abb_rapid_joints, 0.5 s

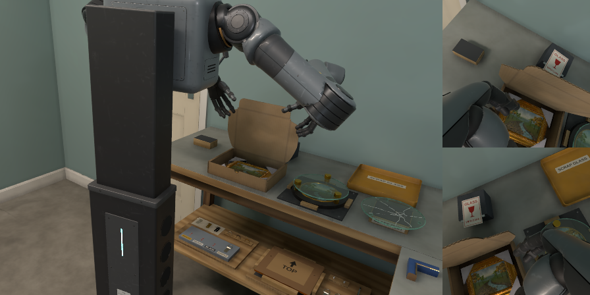R joints -21 56 11 127 73 -78 87, 418 -331 268, -4 81 -59, 47 -51 -72, 87, tips 17 -5 124, 28 98 125, 6 99 124, -17 99 121. L joints 35 37 -57 122 48 -74 126, 441 -83 278, -28 -78 -56, -64 -28 72, 86, tips 17 4 124, 28 -97 126, 6 -99 124, -17 -99 121. Torso joints 837. Base. Camera -837 -493 622, 88 30 -36, 35 -93 7
T_ROB_R: MoveAbsJ [-21.3,56.4,11.5,126.6,73.1,-78.1,86.5], vmax, fine, tool0;
T_ROB_R: g_MoveTo 87.2;
T_ROB_R: Set_thumb [16.9,-4.9,123.6];
T_ROB_R: Set_index [28.3,98.0,124.8];
T_ROB_R: Set_middle [5.6,99.5,124.5];
T_ROB_R: Set_ring [-17.3,98.9,120.7];
T_ROB_L: MoveAbsJ [35.4,36.5,-56.6,122.4,47.8,-74.0,125.5], vmax, fine, tool0;
T_ROB_L: g_MoveTo 85.8;
T_ROB_L: Set_thumb [16.8,4.4,123.5];
T_ROB_L: Set_index [28.1,-96.6,126.3];
T_ROB_L: Set_middle [5.6,-99.3,124.3];
T_ROB_L: Set_ring [-17.3,-99.1,121.3];
Set_torso [837.0];
Set_base [0.0,0.0,0.0];

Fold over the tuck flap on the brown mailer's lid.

T_ROB_R: MoveAbsJ [-18.3,54.4,17.6,122.4,82.5,-71.8,45.5], vmax, fine, tool0;
T_ROB_R: g_MoveTo 87.4;
T_ROB_R: Set_thumb [16.8,-5.3,123.5];
T_ROB_R: Set_index [28.2,98.8,124.8];
T_ROB_R: Set_middle [5.6,98.9,124.5];
T_ROB_R: Set_ring [-17.2,99.2,120.7];
T_ROB_L: MoveAbsJ [39.7,43.3,-53.7,123.0,51.7,-58.2,90.5], vmax, fine, tool0;
T_ROB_L: g_MoveTo 85.6;
T_ROB_L: Set_thumb [16.8,5.4,123.5];
T_ROB_L: Set_index [28.5,-99.6,124.9];
T_ROB_L: Set_middle [5.6,-98.8,124.3];
T_ROB_L: Set_ring [-17.6,-98.6,121.4];
Set_base [-0.1,0.0,0.0];
